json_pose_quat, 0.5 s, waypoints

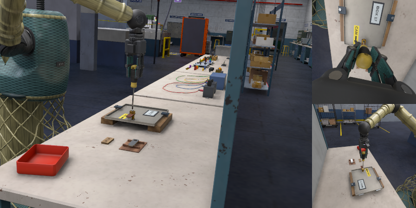R 757 -105 252, 0 4 -100, 100 7 0, 31. Camera 1506 -1291 466, -45 86 -24, 87 48 7
{"arm": {"position": [0.757, -0.105, 0.252], "rotation": [0.015, -0.682, -0.731, -0.012], "gripper": 0.031}}

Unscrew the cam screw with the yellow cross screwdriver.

{"arm": {"position": [0.757, -0.103, 0.253], "rotation": [0.014, -0.682, -0.731, -0.012], "gripper": 0.001}}
